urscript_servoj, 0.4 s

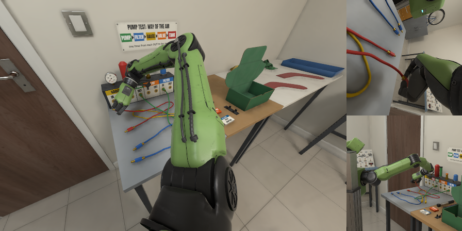R joints -31 121 78 74 18, 492 -397 62, 56 27 -78, -45 89 -1, 3, tips 18 34 106, 18 58 108, 6 45 63, -10 42 57. Torso joints 447. Base. Head -69 40. Camera 81 -79 412, 28 -71 -64, -93 -36 0
servoj([-0.5404, 2.1141, 1.3546, 1.2923, 0.3219])
rq_move(248)
set_thumb([0.018, 0.034, 0.106])
set_index([0.018, 0.058, 0.108])
set_middle([0.006, 0.045, 0.063])
set_ring([-0.010, 0.042, 0.057])
set_torso([0.447])
set_base([0.000, 0.000, 0.0000])
set_head([-1.1987, 0.6997])

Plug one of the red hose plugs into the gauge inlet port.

servoj([-0.4475, 2.0417, 1.4321, 0.9242, 0.7621])
rq_move(255)
set_thumb([0.019, 0.050, 0.097])
set_index([0.021, 0.043, 0.098])
set_ring([-0.010, 0.042, 0.056])
set_base([0.000, 0.000, 0.0001])
